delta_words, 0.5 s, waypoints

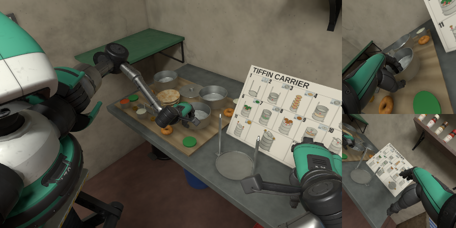R 222 428 320, 14 92 36, 34 -39 86, 96, tips 15 -12 123, 21 106 124, 4 106 125, -13 107 122, -28 104 102. L 12 645 791, 14 94 32, -38 35 -86, 26, tips 15 -26 125, 23 -68 126, 6 -67 126, -10 -40 66, -21 -39 60. Base. Camera 706, -6 60 80, 99 10 0

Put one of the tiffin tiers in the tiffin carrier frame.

R right 0t500500500i500500500r500500500 L right 0 close 20t500490500i500511500m500511500l500500500 B500500500
